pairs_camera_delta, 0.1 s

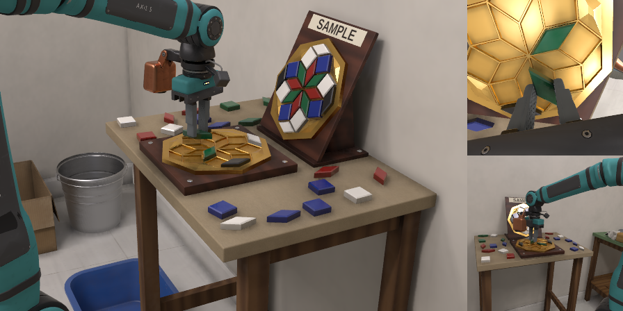R -77 -58 1414, -3 92 39, -64 29 -71, 25. Camera 579, 1 -92 -40

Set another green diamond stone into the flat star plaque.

position x=+2 y=+3 z=-2 rotation rx=-0.2 ry=+0.9 rz=+0.1 grip=-25
